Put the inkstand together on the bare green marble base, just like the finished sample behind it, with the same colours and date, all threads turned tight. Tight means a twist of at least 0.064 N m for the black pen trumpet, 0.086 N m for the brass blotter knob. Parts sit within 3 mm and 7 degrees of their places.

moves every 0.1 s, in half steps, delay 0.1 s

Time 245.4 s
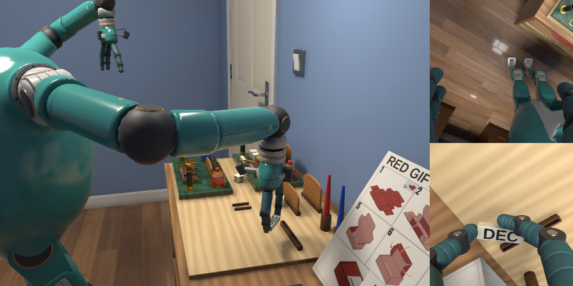C518 R531604430500600500542500591037t500465645i512504645m488533647e474538383 L402529587500600500562500422126t500575645i512426647m488426647e338502609

R488494501500590502500
R488494503500590502500
R488496503500588502500
R488496503498590502500
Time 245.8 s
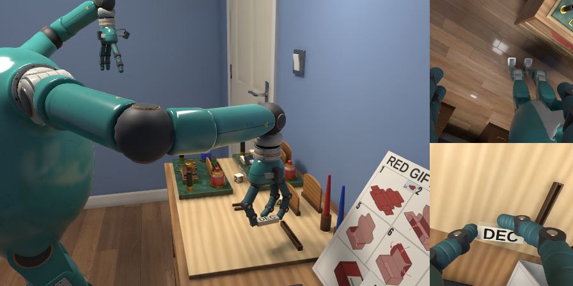C518 R528603431500600500589500545037t500465645i512504645m488533647e473537382 L402529587500600500562500422126t500575645i512426647m488426647e338502609

R488496503498590500500
R490498503500588500500
R490502501500582500500
R490508501500570502500
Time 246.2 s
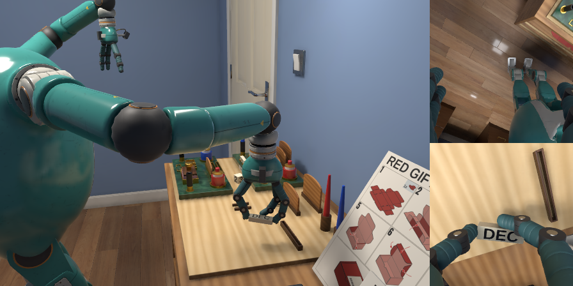C518 R526602431500600500598500480037t500465645i512504645m488533647e472536381 L402529587500600500562500422126t500575645i512426647m488426647e338502609

R494512501500546502500
R498514500504524498500
R498510498513510488500
R496504497522502481500
